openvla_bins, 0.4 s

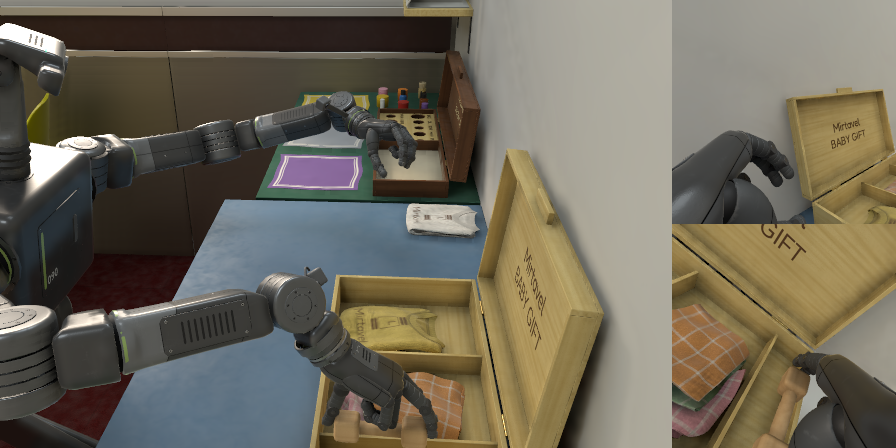R 50 266 881, 0 89 45, 100 4 -9, 96, tips 15 -13 123, 22 126 113, 3 125 121, -10 40 66, -21 39 60. L 119 -119 1354, 17 91 -37, -76 36 54, 37, tips 15 -21 124, 24 -73 125, 6 -73 125, -10 -41 66, -21 -39 60. Base. Camera 1561, -1 -88 -47

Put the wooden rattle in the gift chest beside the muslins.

153 137 129 127 127 127 255 128 128 128 128 128 128 128 128 128 128 128 128 128 128 128 128 128 128 128 128 128 98 128 128 128 128 128 128 128 128 128 128 128 128 128 128 128 128 128 128
